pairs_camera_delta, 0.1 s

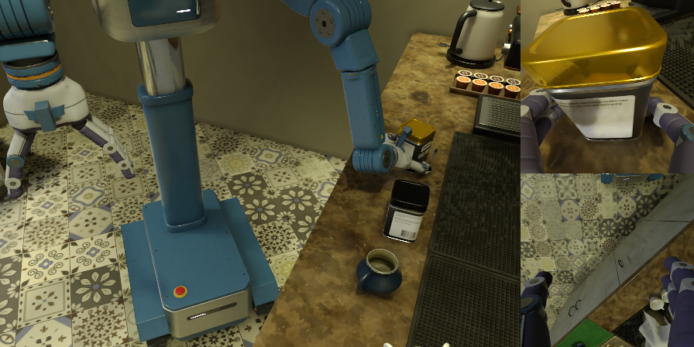R -260 3 604, 0 78 63, 94 -22 26, 126, tips 0 -75 146, 12 74 147, -12 74 147. L 404 -55 1187, 62 -9 78, 65 61 -45, 95, tips 0 56 146, 12 -56 147, -12 -55 146. Camera 1547, 0 -78 -63

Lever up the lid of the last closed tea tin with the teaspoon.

R: position x=+0 y=+0 z=+0 rotation rx=+0.1 ry=+0.0 rz=+0.0 | L: position x=+2 y=+4 z=+6 rotation rx=+0.0 ry=+0.1 rz=+0.0 grip=+1 thumb thumb_x=+0 thumb_y=-1 thumb_z=+0 index index_x=+0 index_y=+0 index_z=+0 middle middle_x=+0 middle_y=+0 middle_z=+0
